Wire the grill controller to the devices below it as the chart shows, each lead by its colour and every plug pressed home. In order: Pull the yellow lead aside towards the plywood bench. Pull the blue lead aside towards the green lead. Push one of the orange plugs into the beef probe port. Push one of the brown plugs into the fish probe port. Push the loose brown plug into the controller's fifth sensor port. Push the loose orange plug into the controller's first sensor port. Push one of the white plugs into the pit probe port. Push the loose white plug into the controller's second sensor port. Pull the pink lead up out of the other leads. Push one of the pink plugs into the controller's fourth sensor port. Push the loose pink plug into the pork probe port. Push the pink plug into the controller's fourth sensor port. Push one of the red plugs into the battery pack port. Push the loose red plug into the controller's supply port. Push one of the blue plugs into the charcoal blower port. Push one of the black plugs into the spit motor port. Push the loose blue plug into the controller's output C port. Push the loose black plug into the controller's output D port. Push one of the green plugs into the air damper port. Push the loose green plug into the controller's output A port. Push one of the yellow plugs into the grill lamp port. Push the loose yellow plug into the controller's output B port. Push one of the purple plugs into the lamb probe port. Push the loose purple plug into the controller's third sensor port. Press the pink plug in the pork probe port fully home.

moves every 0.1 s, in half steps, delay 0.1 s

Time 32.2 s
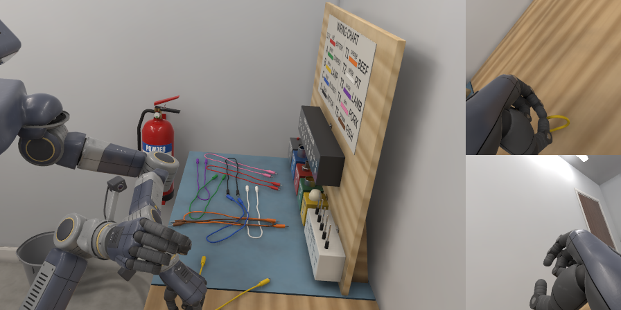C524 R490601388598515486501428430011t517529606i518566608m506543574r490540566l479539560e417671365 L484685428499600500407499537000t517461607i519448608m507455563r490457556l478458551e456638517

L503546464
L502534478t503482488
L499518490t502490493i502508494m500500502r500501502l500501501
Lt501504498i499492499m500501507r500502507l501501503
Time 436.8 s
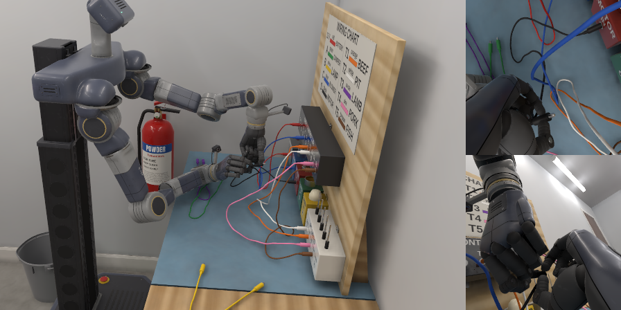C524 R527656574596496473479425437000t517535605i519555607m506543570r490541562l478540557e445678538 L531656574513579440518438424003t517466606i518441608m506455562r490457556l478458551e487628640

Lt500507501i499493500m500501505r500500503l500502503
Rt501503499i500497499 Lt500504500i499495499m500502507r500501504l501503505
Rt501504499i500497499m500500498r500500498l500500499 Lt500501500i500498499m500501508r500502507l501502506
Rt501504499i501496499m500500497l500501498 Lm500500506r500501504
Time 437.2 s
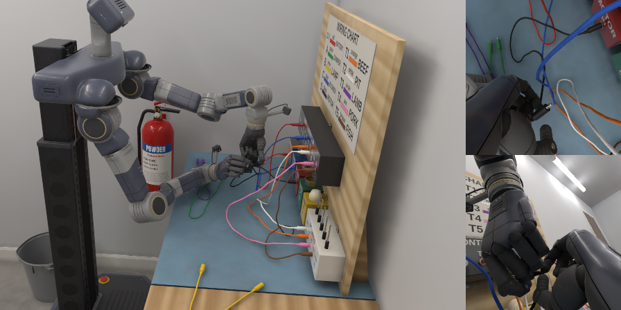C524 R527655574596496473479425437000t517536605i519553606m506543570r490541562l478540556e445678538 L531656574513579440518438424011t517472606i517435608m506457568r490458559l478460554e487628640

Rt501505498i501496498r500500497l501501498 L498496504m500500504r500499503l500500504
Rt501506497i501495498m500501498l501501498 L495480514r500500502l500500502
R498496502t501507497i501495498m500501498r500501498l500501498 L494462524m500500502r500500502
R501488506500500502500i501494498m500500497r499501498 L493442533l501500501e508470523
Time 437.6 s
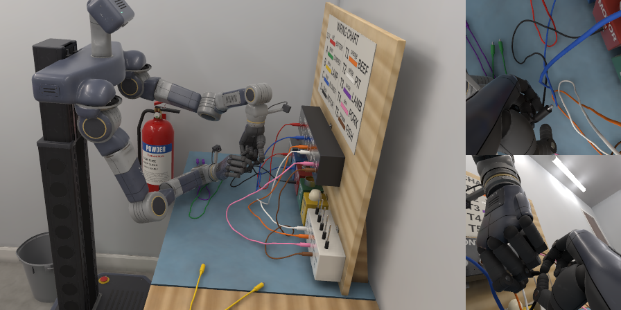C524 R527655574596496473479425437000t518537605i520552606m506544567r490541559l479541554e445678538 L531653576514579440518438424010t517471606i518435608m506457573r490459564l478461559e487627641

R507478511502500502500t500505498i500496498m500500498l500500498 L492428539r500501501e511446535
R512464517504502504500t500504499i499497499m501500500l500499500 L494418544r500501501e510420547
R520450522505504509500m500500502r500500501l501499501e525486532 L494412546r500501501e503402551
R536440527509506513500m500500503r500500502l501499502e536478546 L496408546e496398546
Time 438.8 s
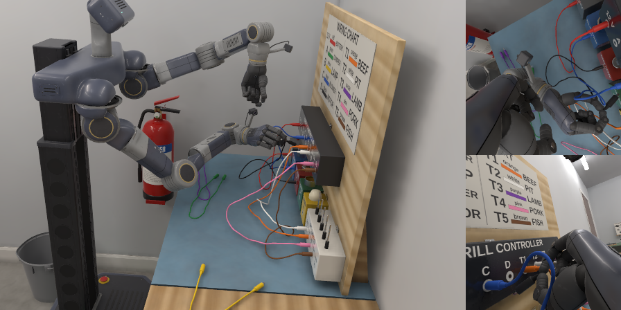C524 R553636583590524465490432427000t518537607i520551608m507544568r490542560l478540555e466660558 L530610597514579440518438424010t517471606i518435608m506457574r490460566l479461560e483584660

R496496498500500500500i500493496m500500499l501500499
Rt500509495i500492495m500500497r500500498l500501498
Rr500501497
Rt501510495m500500497l500501498
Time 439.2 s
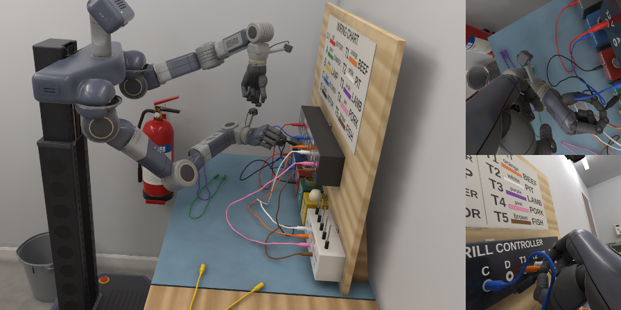C524 R553636583590524465490432427000t518538607i520551608m507544566r490542559l478541553e466660558 L530610597514579440518438423010t517471606i518435608m506457574r490460566l479461560e483584660

R498500498m500501497r500501498l500501498 L498500498
Rr500501498 L496500496
hold
hold
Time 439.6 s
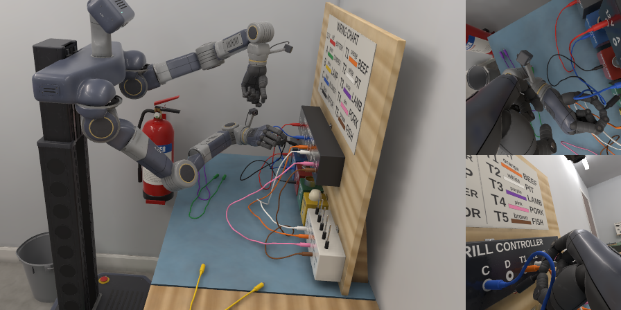C524 R553636583590524465490432427000t518538607i520551608m507545563r490543557l478542551e466660558 L530610597514579440518438423010t517471606i518435608m506457574r490460566l479461560e483584659

hold
R484500497
R470502493
R453508490
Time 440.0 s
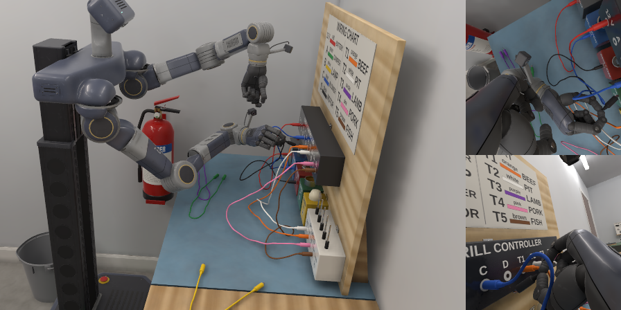C524 R551636583590524465490432427000t518538607i520551608m507545563r490543556l478542551e465661558 L530610597514579440518438423010t517471606i518435608m506457574r490460566l479461560e483584659

R439514488t501511494i501491494
R429524487508504505500t501513493i501489493e458540496
R425530485517508510500t502514491i502487491e442544515
R425538487521508510500t502516490i503486490e433544524
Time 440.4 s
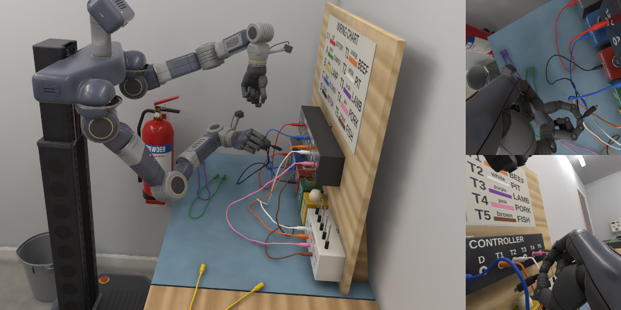C524 R538641580589528465491435425000t517538607i519551608m507545563r490543556l478542551e458668555 L530610597514579440518438423010t517471606i518435608m506457574r490460566l479461560e483584659

R427544487521508512500t502518488i503484488e431538526
R431550488521510512500t503519488e432532524
R433554486523510512500t503519487i504483487e434526520
R437558486523510512500t503518488i504484488e436524516
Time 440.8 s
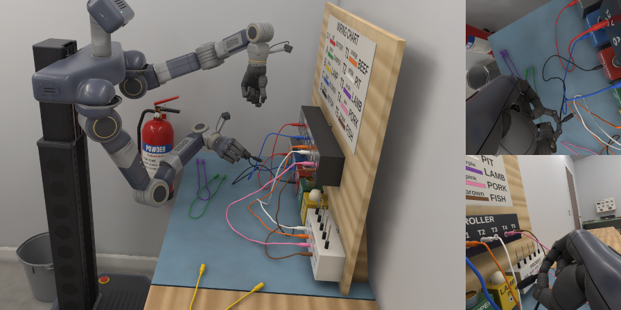C524 R522652578584542465491448415000t517538607i519551608m507545563r490543556l478542551e443677560 L530610597514579440518438423010t517471606i518435608m506457574r490460566l479461560e483584659

R441562488521510512500t502516490i503486490m500500499e441520513
R447564489521508512500t502515491i503487491r500500499l500500499e445516509
R453568490523508512500t502512493i502490493e449512505
R459572490523510512500t502511494i502490494e462508498
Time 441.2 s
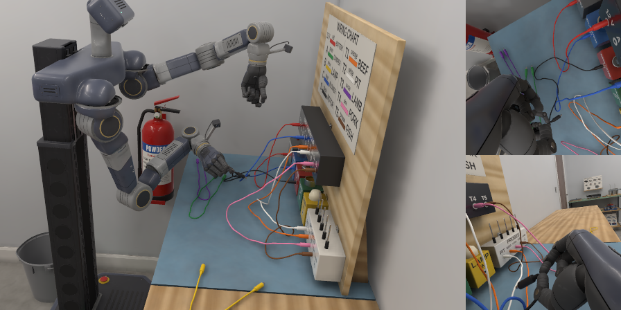C524 R510666575577555468490462408000t517538607i519551608m507545562r490543556l478542551e429682563 L530610597514579440518438423010t517471606i518435608m506457574r490460566l479461560e483584659

R463574492523510512500l501500500
R472572493515506509500t502513492i502489492
R480566496508502505500t502515491i503487491
R488554499t502514491i502488491
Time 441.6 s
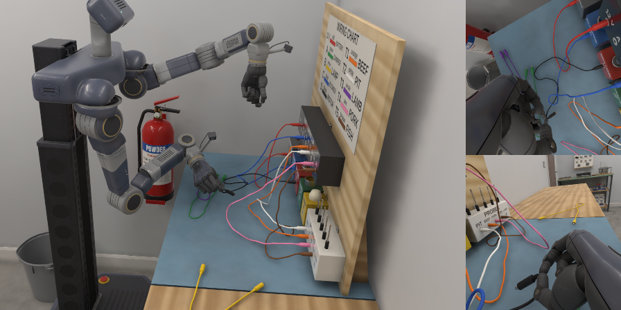C524 R503683574572564472487473404000t517538607i519551608m507545562r490543555l478542550e422684560 L530610597514579440518438423010t517471606i518435608m506457574r490460566l479461560e483584659

R494538499t502510494i502491494
R496518500
R498504500
hold
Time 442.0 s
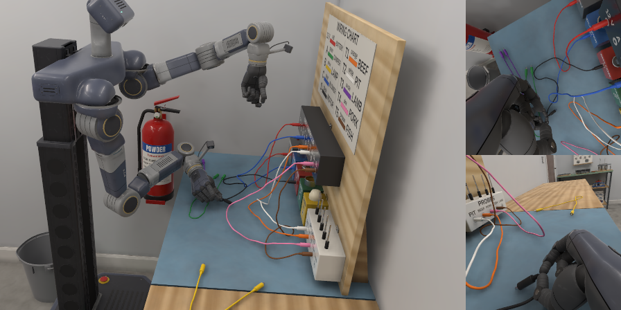C524 R502690574571564473487474404000t517538607i519551608m507545562r490543555l478542550e420685558 L530610597514579440518438423010t517471606i518435608m506457574r490460566l479461560e483584659

hold
hold
Rt501509495i501493495m500500501r500500501l500500501
Rt501501498i500502498m500498504r500499502l501498502
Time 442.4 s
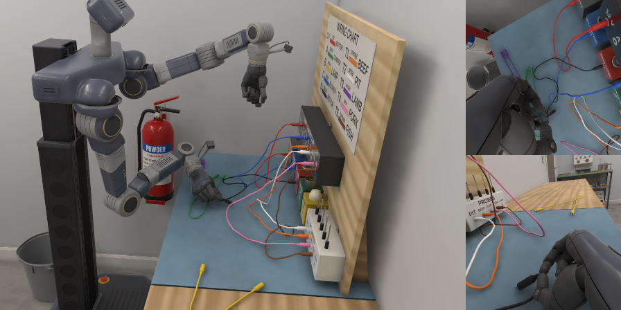C524 R502690574571565473487474404000t517538607i519551608m507545562r490543555l478542550e420685558 L530610597514579440518438423010t517471606i518435608m506457574r490460566l479461560e483584659

Rt499493500i497512499m500499509r500498506l501497505
Rt498489500i495516500m500501508r500498509l501498508
Ri497513501m500500506
Rt500495500i499506501m500500504r500499504
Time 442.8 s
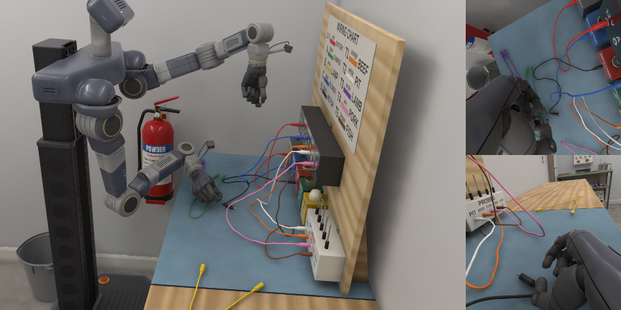C524 R502690574571565473487474404009t517530607i518564608m507544571r490541563l479539557e420685558 L530610597514579440518438423010t517471606i518435608m506457574r490460566l479461560e483584659

Ri499501500
Rr500500501
R496488498t500501500i500499500
R492468495i500499500
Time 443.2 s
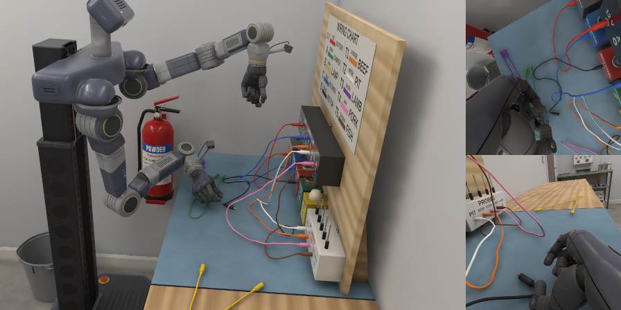C524 R502689574571565473487474404013t517527607i517567608m507544574r490540566l479539559e420685558 L530610597514579440518438423010t517471606i518435608m506457574r490460566l479461560e483584659

R493446487494494497500
R496434478483484492500
R503426464473478487500
R511418449469474483500
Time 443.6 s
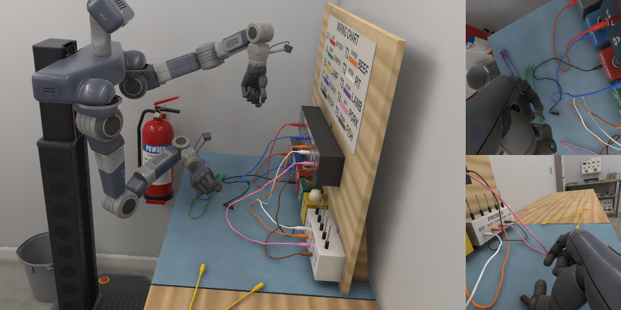C524 R501677571576560474494467406012t517528607i517566608m507544574r490540566l479539559e419685556 L530610597514579440518438424010t517471606i518435608m506457574r490460566l479461560e483584659

R520416438471472483500
R526420432473474485500
R531424429473476485500
R535426425475478486500
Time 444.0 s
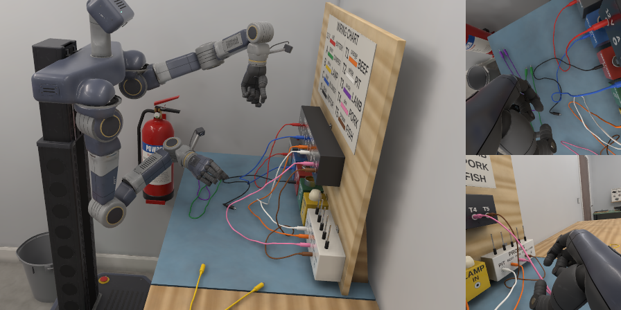C524 R507659557586547479507448415012t517528607i517566608m507544574r490540566l479539559e412687545 L530610597514579440518438423010t517471606i518435608m506457574r490460566l479461560e483584659

R535432427479480488500
R533440431481482488500
R528450438485486491500
R523462452489490493500
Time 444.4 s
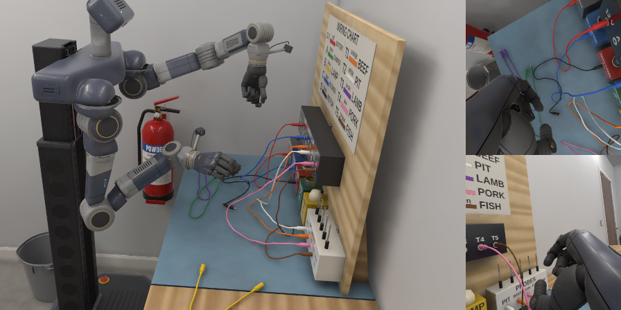C524 R515645542592537485514435426012t517528607i517566608m507544574r490540566l479539559e405686540 L530610597514579440518438423010t517471606i518435608m506457574r490460566l479461560e483584659

R515474469493494493500
R505488486
R500496496
hold
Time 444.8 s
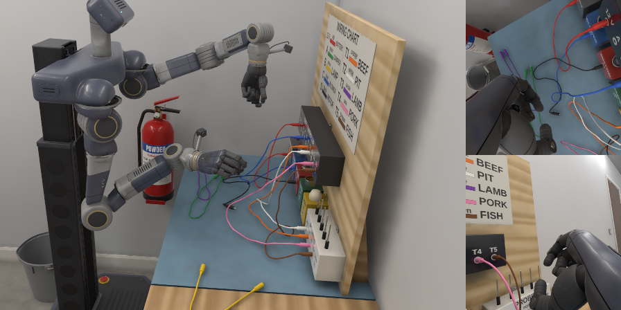C524 R518640537593533487515431429012t517528607i517566608m507544574r490540566l479539559e404686541 L530610597514579440518438423010t517471606i518435608m506457574r490460566l479461560e483584659

hold
hold
hold
R496500502
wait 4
R500498502
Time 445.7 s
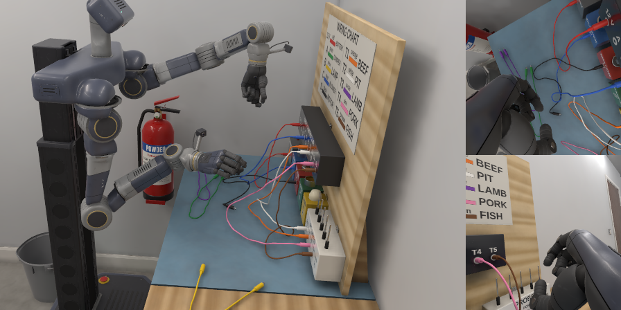C524 R518640537593533487515431429012t517528607i517566608m507544574r490540566l479539559e404686541 L530610597514579440518438423010t517471606i518435608m506457574r490460566l479461560e483584659

R500496504504498498500
R499494508506498499500
R499490510508500497500
R501486512511500495500
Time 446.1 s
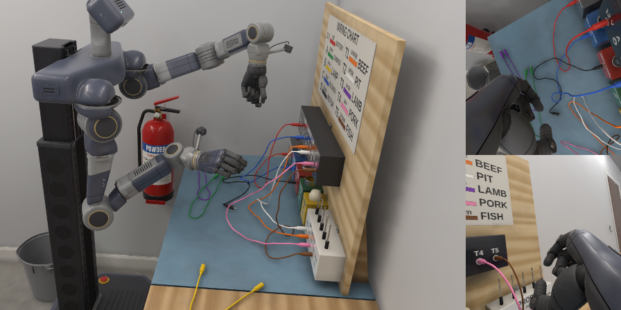C524 R518640538594533488515433427012t517528607i517566608m507544574r490540566l479539559e405687541 L530610597514579440518438423010t517471606i518435608m506457574r490460566l479461560e483584659

R503484512511498495500
R505480514513498495500
R504476516515498493500e531500507
R504474516515498491500e534500501
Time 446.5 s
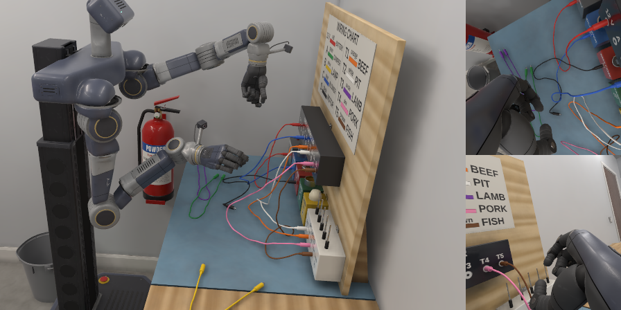C524 R519636541595530492513440421012t517528607i517566608m507544574r490540566l479539559e409687544 L530610597514579440518438423010t517471606i518435608m506457574r490460566l479461560e483584659

R505470514515498491500e538500500
R504466518513496491500e540498500
R503462516513496489500e543496496
R502462518511496489500e545494490
